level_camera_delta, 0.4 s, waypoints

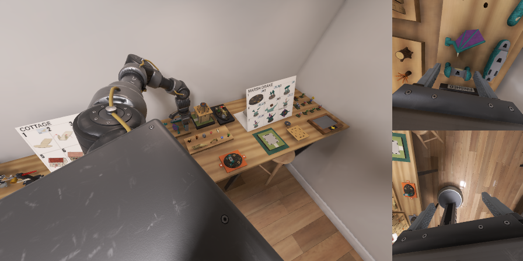R 535 311 4, 0 100 0, 64 0 -77, 110. L -79 710 592, 0 100 0, -36 0 93, 78. Base. Head 50 53. Camera 760, 0 80 61, 100 0 0

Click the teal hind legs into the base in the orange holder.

R500500500 L500500500500500500470 B500500500
